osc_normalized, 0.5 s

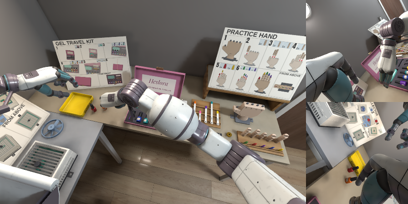R 498 302 120, 45 14 -88, -20 98 6, 18, tips 22 31 153, 23 85 154, 8 54 93. L 441 456 264, 35 -24 -91, -75 51 -42, 19, tips 21 -30 153, 23 -85 155, 8 -54 93. Base. Head 13 54. Camera 121 16 742, 57 13 -81, 22 -98 0

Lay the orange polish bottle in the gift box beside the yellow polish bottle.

[-0.066, 0.485, -0.144, 0.106, -0.683, 0.156, 0.69, 0.000, 0.000, 0.000, 0.000, 0.000, 0.000, 0.000, 0.000, 0.000, 0.000, 0.000, 0.000, 0.000, 0.000, 0.000, 0.69, 0.000, 0.000, 0.000, 0.000, 0.000, 0.000, 0.000, 0.000, 0.000, 0.000, 0.000, 0.000, 0.000, 0.000]
